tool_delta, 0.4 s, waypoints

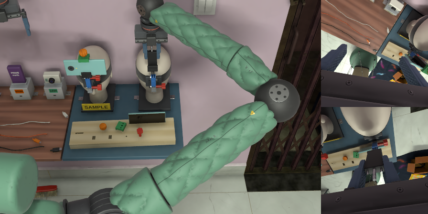R -38 843 1053, 0 100 3, 100 -1 2, 33. L -524 748 1052, 0 100 0, 96 0 27, 110. Camera 1184, -1 73 69, 100 1 0

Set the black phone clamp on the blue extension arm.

R500502508501499501490 L500500500
